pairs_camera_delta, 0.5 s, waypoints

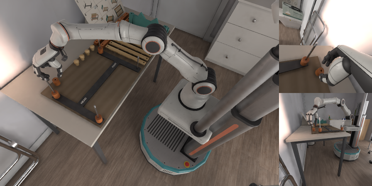R -486 -97 907, -8 54 84, -96 19 -21, 41, tips 21 35 177, 34 98 178, 9 98 178, -14 57 94, -30 56 85. Base. Camera 1617, 8 -53 -84

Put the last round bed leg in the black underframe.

position x=-3 y=+16 z=+25 rotation rx=+0.1 ry=+0.0 rz=+0.0 grip=+1 thumb thumb_x=+0 thumb_y=+0 thumb_z=+0 index index_x=+0 index_y=+0 index_z=+0 middle middle_x=+0 middle_y=+0 middle_z=+0 ring ring_x=+0 ring_y=+0 ring_z=+0 little little_x=+0 little_y=+0 little_z=+0
